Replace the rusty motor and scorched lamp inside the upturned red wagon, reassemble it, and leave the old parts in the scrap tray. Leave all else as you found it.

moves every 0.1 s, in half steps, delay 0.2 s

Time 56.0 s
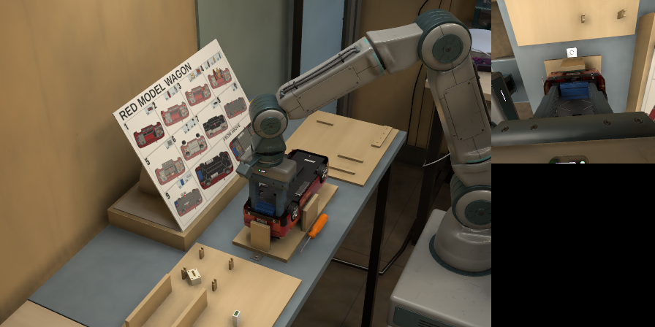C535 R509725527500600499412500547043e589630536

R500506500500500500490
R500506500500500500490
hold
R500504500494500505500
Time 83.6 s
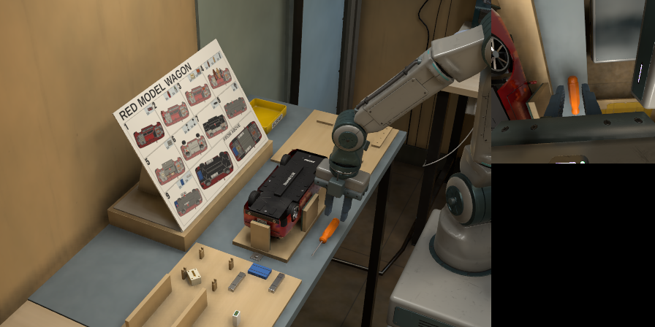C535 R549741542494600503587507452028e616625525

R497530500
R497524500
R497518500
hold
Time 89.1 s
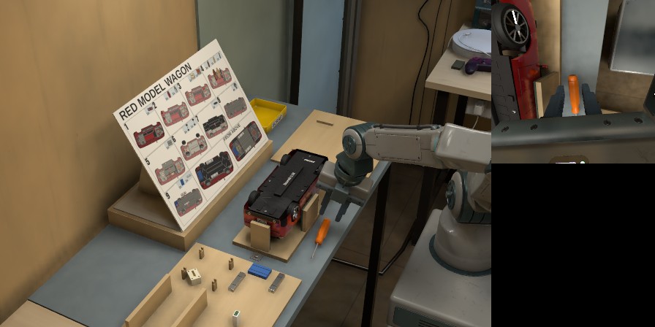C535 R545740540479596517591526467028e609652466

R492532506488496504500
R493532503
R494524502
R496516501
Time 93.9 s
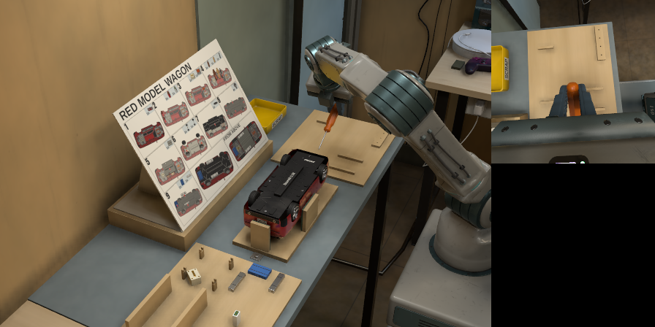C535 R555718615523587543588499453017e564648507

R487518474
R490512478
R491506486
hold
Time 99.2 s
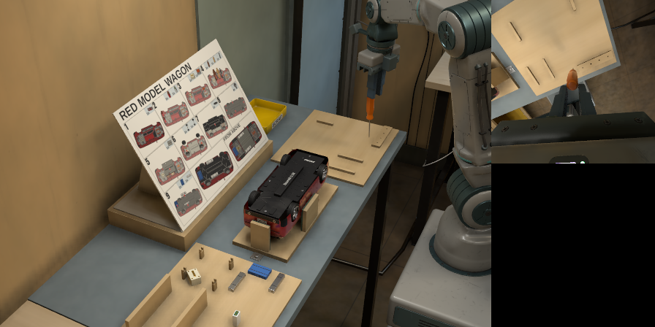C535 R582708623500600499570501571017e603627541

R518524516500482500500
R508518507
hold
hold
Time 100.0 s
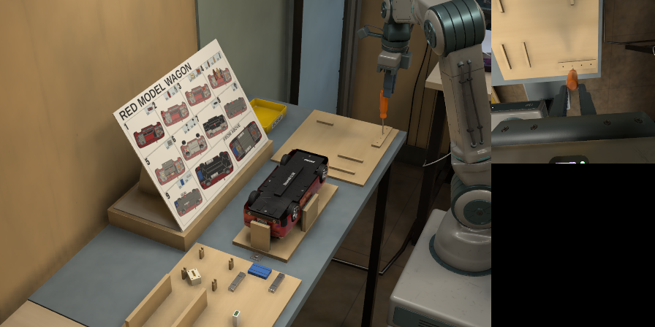C535 R590712631500600499547500588017e599628547

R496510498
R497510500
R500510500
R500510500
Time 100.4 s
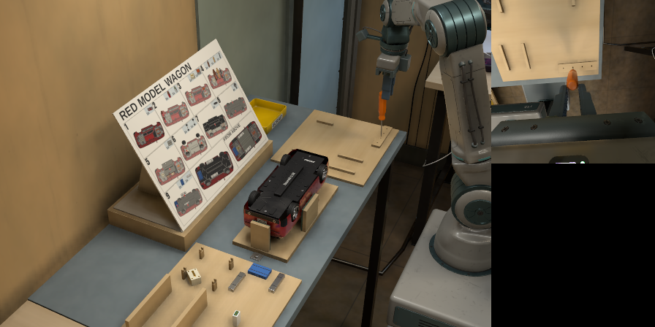C535 R590714631500600501546499589017e599628547

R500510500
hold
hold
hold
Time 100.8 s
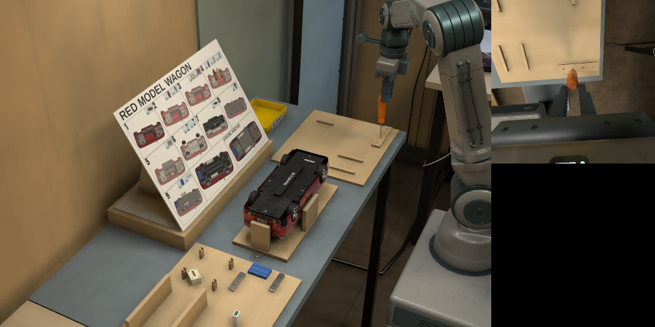C535 R590716631500600501546499589017e598629547

R491500505495500491500
R482500509491502482500
R474502513488502479500
R480502511489500480500
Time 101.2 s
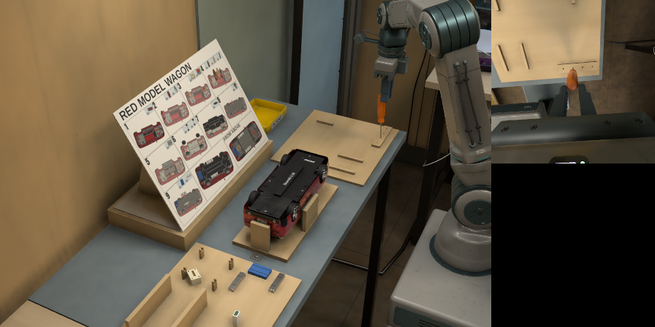C535 R588716632506600497547500589017e592631549

R489502506494500489500
R497502503497500497517
hold
R500500500
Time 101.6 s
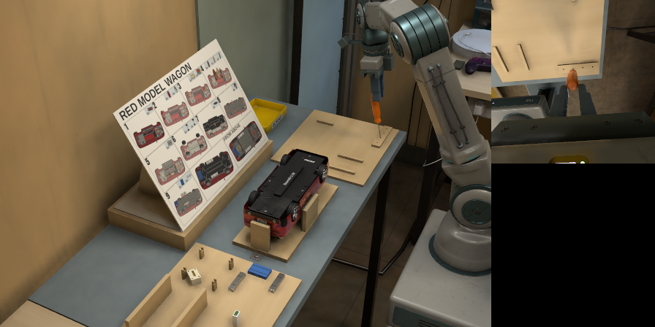C535 R585716633515599492547500588017e585635553

hold
hold
hold
R500496500
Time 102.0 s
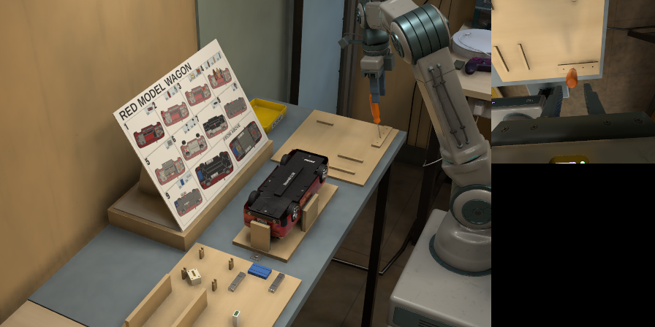C535 R585716633515599492547500588035e585635553

R498486501
R495476504
R487476506498500494500
R479482509494500487500
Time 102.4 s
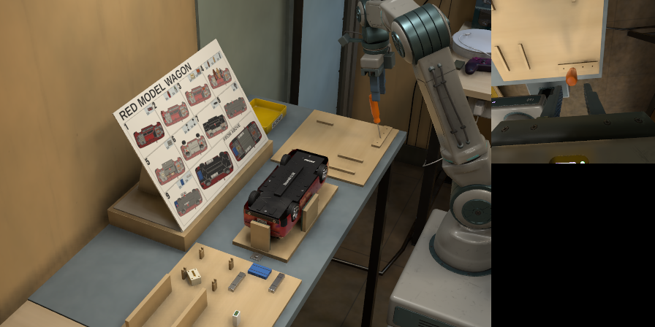C535 R585714634515599492547500588035e585635553

R476490512492500483500
R479494512491500486500
hold
hold
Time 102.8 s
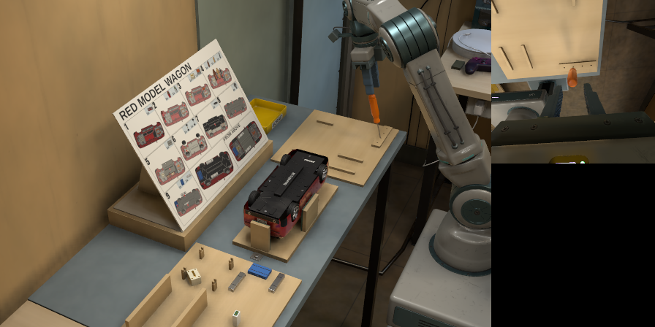C535 R580711636524596487547500588035e578639557

R502500499
hold
hold
R502510496502494499500e494502492
R505520493502488499500
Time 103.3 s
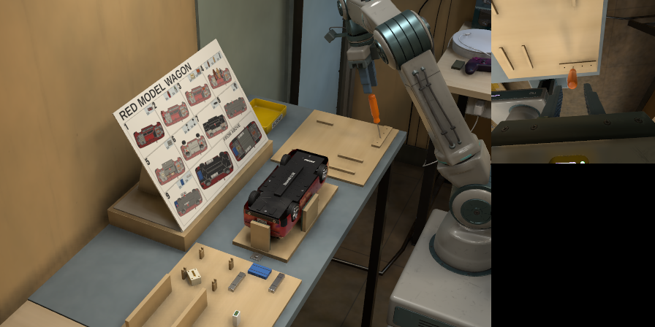C535 R580711636525596487547500588035e577640557

R508530494500488500500
R512534496
R510538497
R509536495
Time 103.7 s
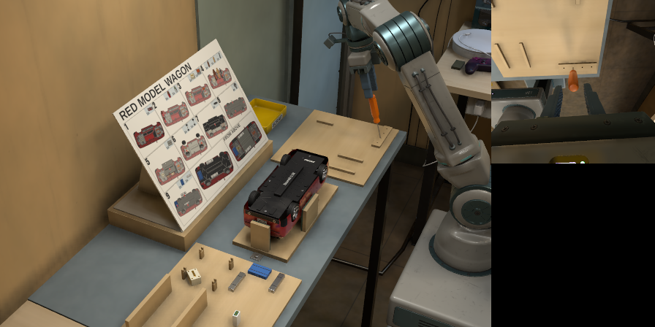C535 R581716635526596489541500591035e577640556

R509532495
R507524497
R504514499
hold
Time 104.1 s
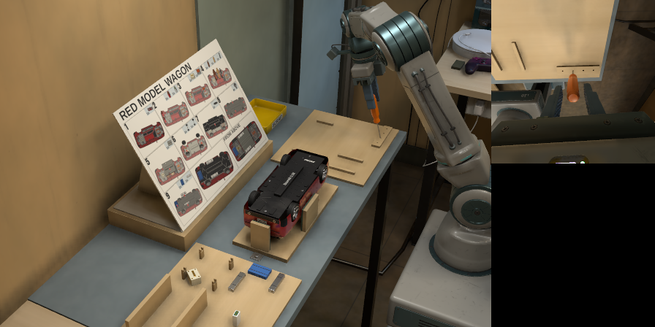C535 R583723634526596489541500591035e576640557

R500500500
R498498501500500500466
hold
R500500500
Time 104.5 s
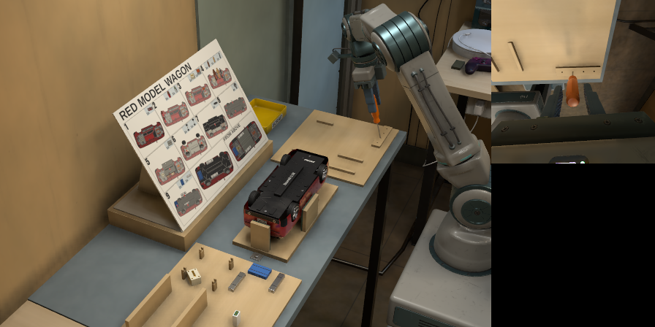C535 R584724634526596489541500591035e576640557

hold
hold
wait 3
R497486500
R490474498501506502500
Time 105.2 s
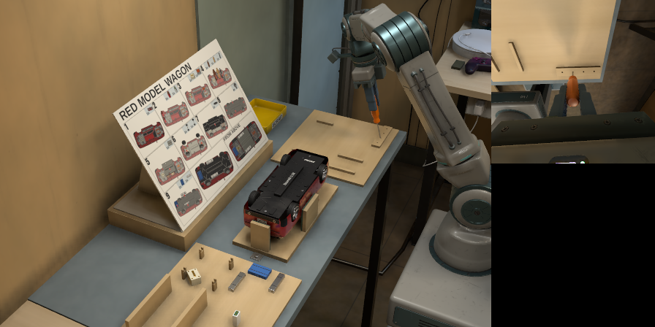C535 R583724634526596488541500591018e576640557

R478466482503526503500
R465468464504550505500e496494473
R449466441505576506500e494492458
R438464427506598508500e500486443
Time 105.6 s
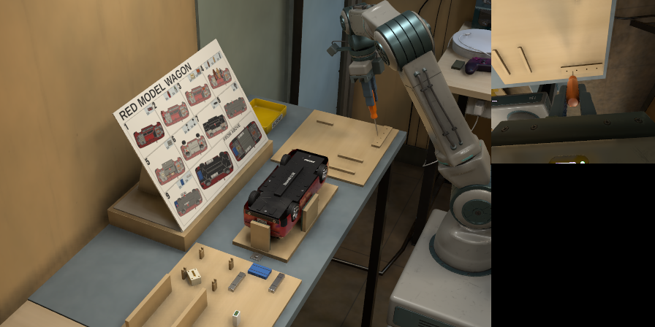C535 R579718630521597486557499582018e577639553

R433462420508610509500e507484430
R432460419509612508500e509486418
R430460420511612504500e500494408
R431460422510612502500e485508399
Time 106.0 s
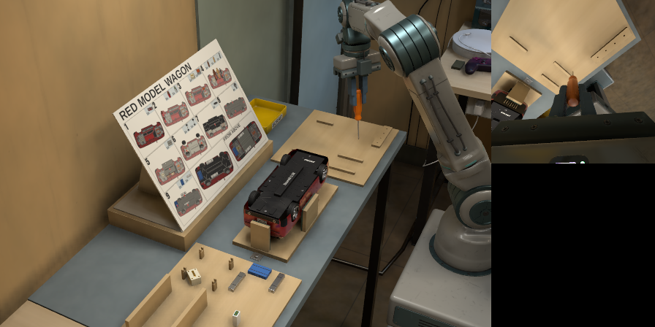C535 R567711617506598483595499530018e577637543

R433462423510614500500e464528392
R434460422507614497500e445550390
R434460422506612495500
R438462424507610492500
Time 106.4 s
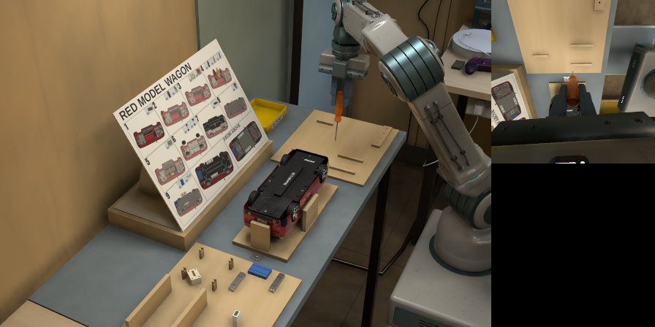C535 R551701598495600493581500441017e571641516

R442468428504606492500
R449474433502596493500e472550446
R463482451501572494500e498518466
R476486468499548496500e509500482
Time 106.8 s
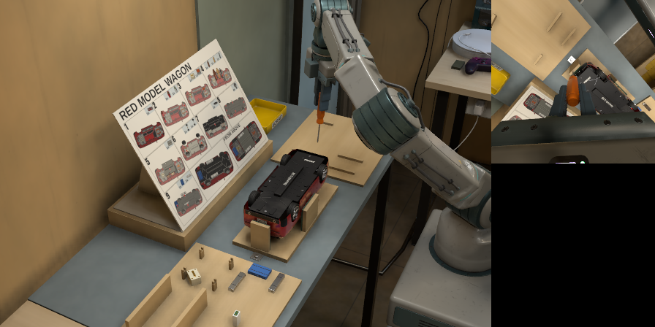C535 R538694583498600500518501402017e560656499

R487494487499526498500e506496495
R496500495
hold
hold
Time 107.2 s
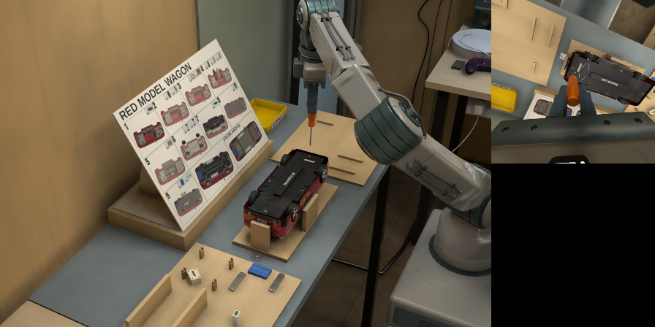C535 R535693578500600500495500400018e561656497

hold
Re529472505
R501500502e557446510
Re569438516
Re570440523
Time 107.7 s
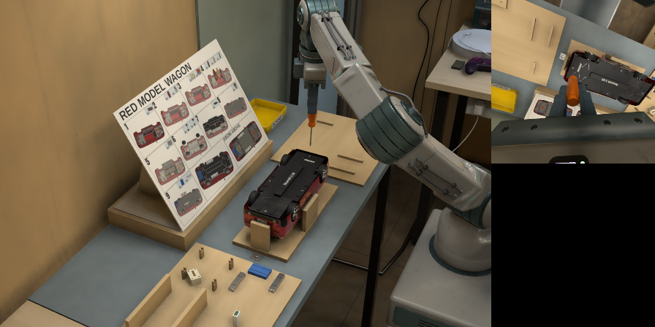C535 R535693578500600500495500400018e567650497

R498500501e570444529
R500500503500500500500e569448537
Re568452543
Re568456546
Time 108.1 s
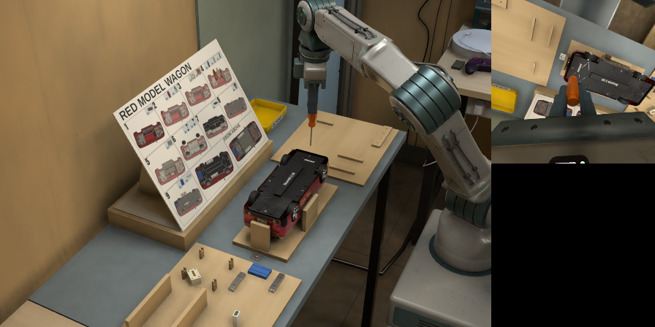C535 R535693578500600500496501400018e578641501

Re564460551
R500500500e562466555
Re558470559
R501502502e555476561
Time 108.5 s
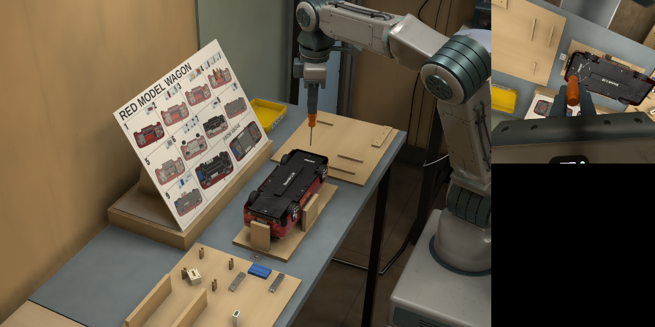C535 R535693578500600501496501400017e595630514

Re552480564
Re541486557
R500498500e523494535
Re507498512
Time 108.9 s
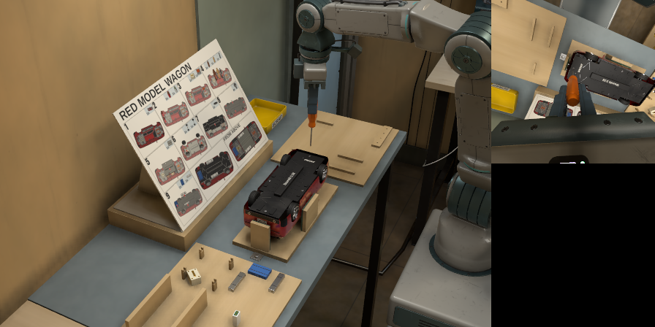C535 R535693578500600501496501400017e606626526

hold
hold
hold
R500508500
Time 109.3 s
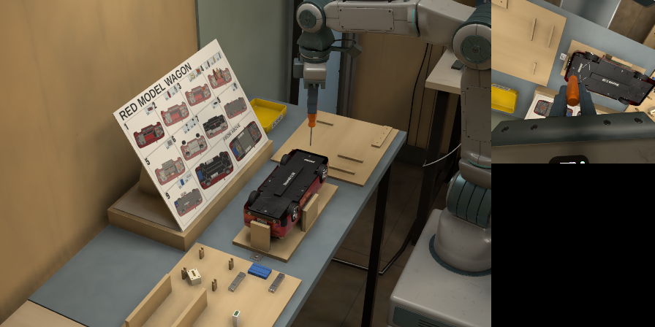C535 R535692578500600501496501400017e607625528

R500516500497500500500
R501520502
R501518502
hold
R500502500
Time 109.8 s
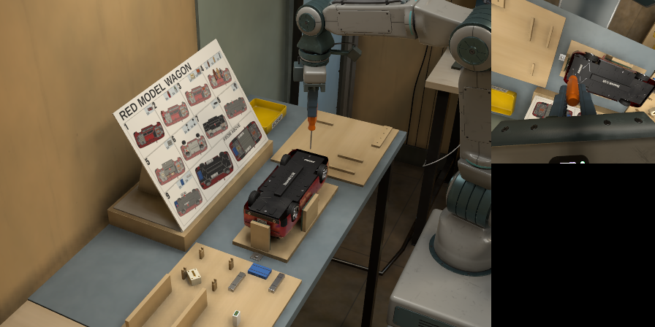C535 R535695578500600500496500400017e606626527

R500500500
hold
R500502500
R500508500
R497512500
R497510500
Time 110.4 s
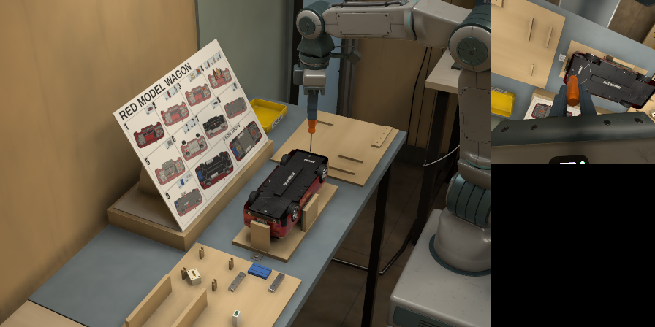C535 R536697578500600500496500400017e605626526

hold
R501504502
R500506500
R500508500
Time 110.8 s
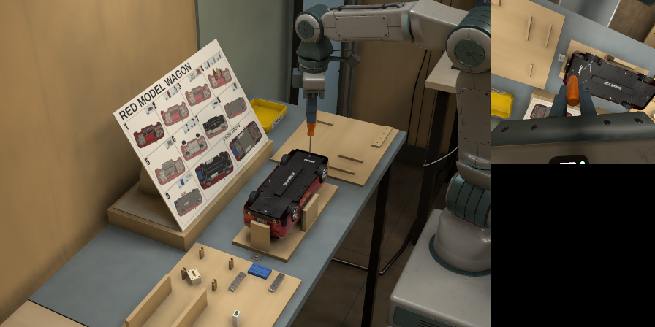C535 R535699578500600500496500400017e604626526

R500508500
hold
hold
R500508500
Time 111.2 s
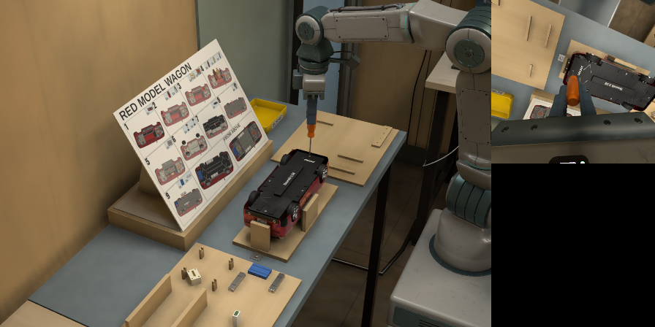C535 R535700578500600499496499400017e604626526

R500508500501492502500
R500508500501452502500
R499508498502406499500
R499508498500382500500
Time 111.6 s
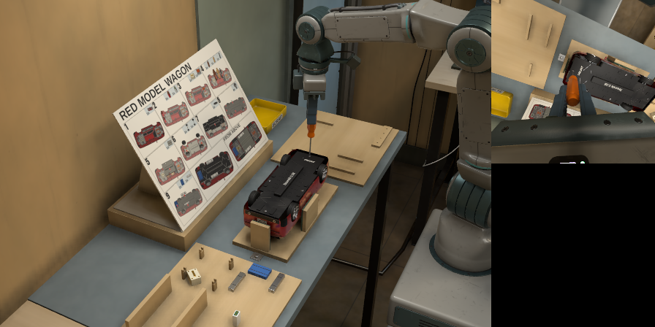C535 R535700578500600500510500400017e606626527

R500508497500376500500
R502508499500376500500
R502508499500376500500
R502508499500376500500
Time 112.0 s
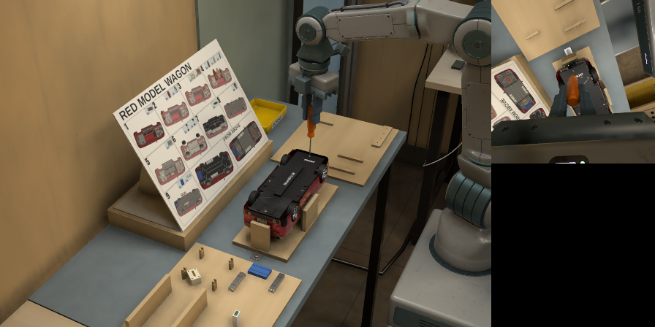C535 R535700578500600500582500443017e609625532

R502508499500376500500
R502508499500376500500
R502508499500376500500
R502508499500374500500
